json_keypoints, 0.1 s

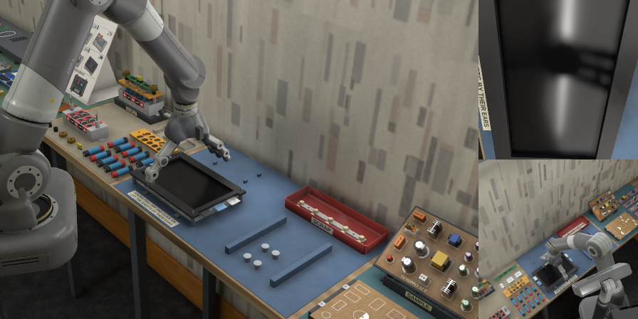R 453 265 72, 0 0 -100, 88 47 0, 152, tips 0 -119 155, 30 118 160, 0 117 161, -30 118 160. Base. Camera 222 -1080 899, 23 83 -50, 97 -25 3
{"arm": {"points": [452.4, 265.0, 192.1, 376.8, 224.5, 71.8, 528.8, 305.7, 72.4], "thumb": [0.0, -119.0, 155.5], "index": [30.3, 118.3, 160.3], "middle": [0.0, 117.2, 160.8], "ring": [-30.3, 118.4, 160.2]}, "base": [0.0, 0.0, 0.000]}

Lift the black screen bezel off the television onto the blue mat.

{"arm": {"points": [452.5, 265.1, 186.3, 376.8, 224.6, 66.0, 528.8, 305.8, 66.5], "thumb": [0.0, -118.3, 157.3], "index": [30.3, 116.7, 161.1], "middle": [0.0, 115.9, 161.4], "ring": [-30.3, 116.9, 161.0]}, "base": [-0.2, 0.0, 0.000]}
